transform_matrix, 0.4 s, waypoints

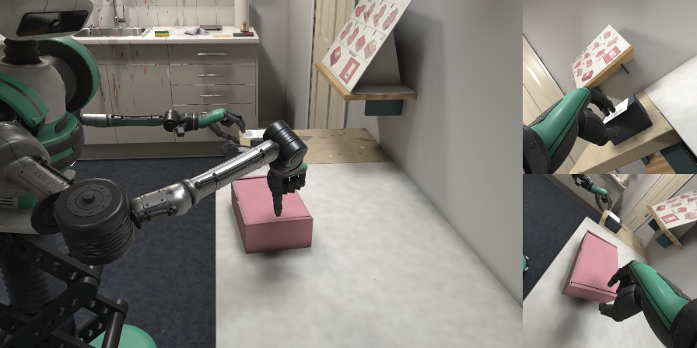R 566 -144 941, 3 8 -100, 21 97 8, 21, tips 15 21 125, 15 72 125, 6 43 75, -10 40 66, -21 39 60. L 515 444 879, 76 1 -65, -65 -1 -76, 26, tips 15 -26 124, 24 -68 125, 6 -68 125, -10 -40 66, -22 -39 59. Base. Camera 431 -976 1415, 10 89 -43, 99 -11 1
right matrix: -0.978 0.207 0.026 0.566 0.209 0.975 0.079 -0.144 -0.009 0.083 -0.997 0.941; gripper: 0.021; thumb: 0.015 0.021 0.125; index: 0.015 0.072 0.125; middle: 0.006 0.043 0.075; ring: -0.010 0.040 0.066; little: -0.021 0.039 0.060
left matrix: 0.011 -0.652 0.758 0.515 -1.000 -0.005 0.010 0.444 -0.003 -0.758 -0.652 0.879; gripper: 0.026; thumb: 0.015 -0.026 0.124; index: 0.024 -0.068 0.125; middle: 0.006 -0.068 0.125; ring: -0.010 -0.040 0.066; little: -0.022 -0.039 0.059
base: 0.000 0.000 0.000

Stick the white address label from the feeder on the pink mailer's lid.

right matrix: -0.978 0.209 0.025 0.567 0.210 0.975 0.074 -0.144 -0.009 0.078 -0.997 0.941; index: 0.015 0.073 0.126; ring: -0.010 0.041 0.066; little: -0.021 0.039 0.059
left matrix: 0.006 -0.653 0.757 0.535 -1.000 0.000 0.008 0.443 -0.005 -0.757 -0.653 0.876; gripper: 0.005; thumb: 0.016 -0.036 0.122; index: 0.023 -0.062 0.124; middle: 0.006 -0.062 0.123; ring: -0.010 -0.040 0.065; little: -0.021 -0.039 0.058
